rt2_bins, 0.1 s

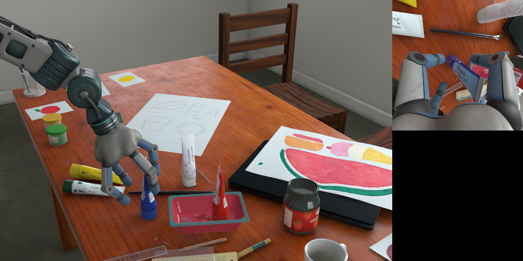R 87 -493 92, -16 -34 -93, -92 -30 26, 82, tips 0 -50 157, 50 0 157, 0 51 157, -50 0 157. Camera -757 -203 686, 79 -41 -46, -47 -88 -1

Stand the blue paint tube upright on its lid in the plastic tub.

0 128 127 129 134 126 128 125 128 128 128 128 128 128 128 128 128 128 128 128
